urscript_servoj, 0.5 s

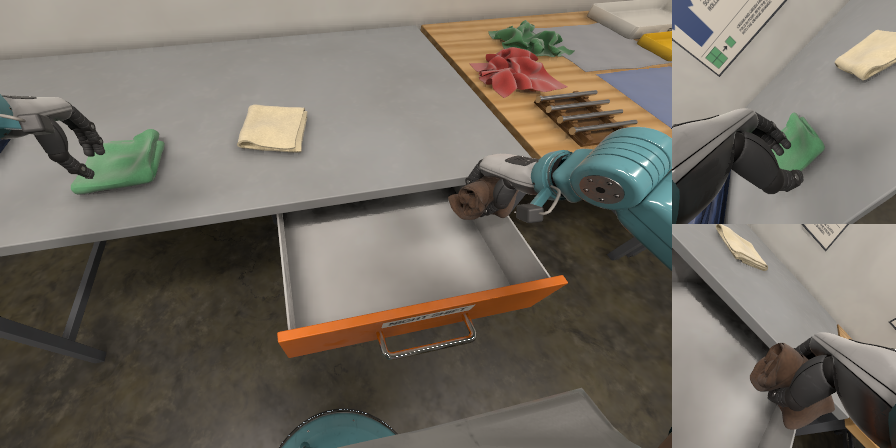R joints 9 58 4 132 46 -74 29, 466 -339 834, 7 1 -100, 99 10 7, 16, tips 15 31 125, 22 61 125, 4 62 125. L joints 59 38 -20 103 37 -93 23, 617 306 923, 7 0 -100, -100 1 -7, 36, tips 15 -22 124, 21 -72 125, 4 -72 126. Torso joints 200. Base. Head -12 54. Camera 187 -15 1242, 57 -12 -81, -20 -98 0
servoj([0.1558, 1.0164, 0.0712, 2.3007, 0.7943, -1.2861, 0.5031]) # right
rq_move(213) # right
set_thumb([0.015, 0.031, 0.125]) # right
set_index([0.022, 0.061, 0.125]) # right
set_middle([0.004, 0.062, 0.125]) # right
servoj([1.0286, 0.6632, -0.3523, 1.7952, 0.6531, -1.6150, 0.4079]) # left
rq_move(160) # left
set_thumb([0.015, -0.022, 0.124]) # left
set_index([0.021, -0.072, 0.125]) # left
set_middle([0.004, -0.072, 0.126]) # left
set_torso([0.200])
set_base([0.000, 0.000, 0.0000])
set_head([-0.2024, 0.9499])

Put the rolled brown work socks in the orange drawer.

servoj([-0.0734, 0.9465, 0.1159, 2.3039, 0.6729, -1.1566, 0.4612]) # right
rq_move(215) # right
set_middle([0.004, 0.061, 0.124]) # right
servoj([1.0292, 0.6630, -0.3533, 1.7951, 0.6520, -1.6156, 0.4081]) # left
rq_move(159) # left
set_thumb([0.016, -0.021, 0.124]) # left
set_index([0.021, -0.073, 0.125]) # left
set_middle([0.004, -0.073, 0.125]) # left
set_head([-0.2009, 0.9491])
